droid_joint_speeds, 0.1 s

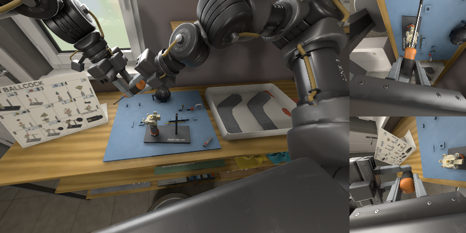R joints 113 30 -83 127 -53 -8 29, 473 7 1167, 37 68 -63, -5 -66 -75, 28. L joints 119 19 -92 96 -69 38 63, 486 31 1149, -11 -38 -92, 90 -43 7, 31. Torso joints 706. Base. Head -16 50. Camera 125 -21 1398, 62 -18 -76, -28 -96 0

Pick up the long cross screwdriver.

[0.00, 0.00, 0.00, 0.00, 0.00, 0.00, 0.00, 1.00, -0.01, 0.02, 0.00, 0.04, 0.00, -0.02, 0.02, 0.59, 0.000, 0.000, 0.000, 0.00, 0.00, 0.00]
